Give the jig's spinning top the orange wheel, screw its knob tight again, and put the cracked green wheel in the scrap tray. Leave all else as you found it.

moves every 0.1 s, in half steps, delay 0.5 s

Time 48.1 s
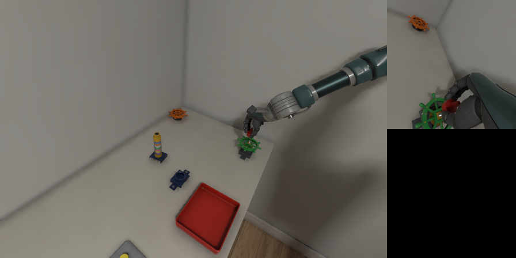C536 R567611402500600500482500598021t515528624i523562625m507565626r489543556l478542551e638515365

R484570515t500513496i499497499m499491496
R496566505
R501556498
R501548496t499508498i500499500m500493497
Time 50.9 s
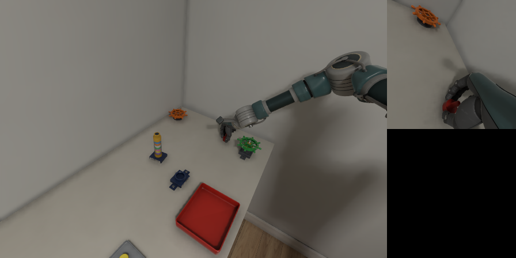C536 R550637419500600500482500598021t515528624i523562625m506565625r489543556l478542551e614535372

Rt500498499i500503500
Rt500497500i500503500m500503500
Rt500492500i500510500m500508500r500499502l500499503
Ri500510500r500498506
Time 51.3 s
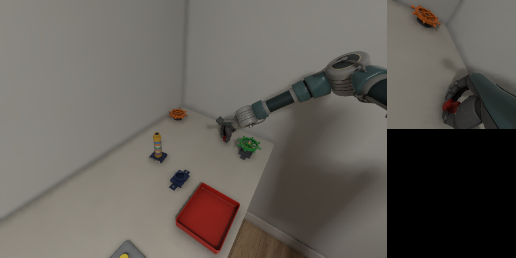C536 R550637419500600500482500598023t514527624i523563625m506566625r489543556l478542551e614535372

Rr500499505l501498506
Rl501499503
Rm500501500r500500502l500500503
Rr500500502l500500502
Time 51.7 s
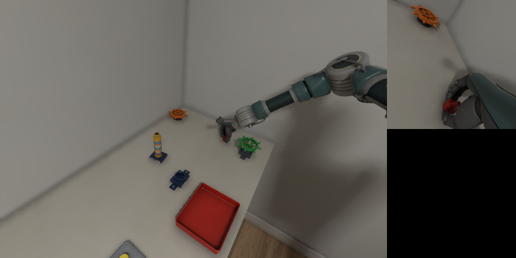C536 R550637419500600500482500598028t514524624i523566625m506569625r489543556l478542551e614535372

hold
Rr500500502
Rl501500501
R503496499r500500502
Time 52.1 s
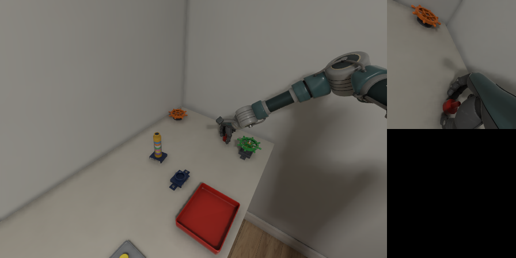C536 R550637419500600500482500598043t514518624i523575625m506576625r490541562l478540557e614535372

R503482499
R501466496r500499501l500499501
R501444496
R503428497500504500500t501497500i501504500m500503500
R512414492500514500500t501491500i501509500m500509500
R521410478500524500500t500486500i500514500m500514500
R540430457500530500500t500483500i500517500m500517500
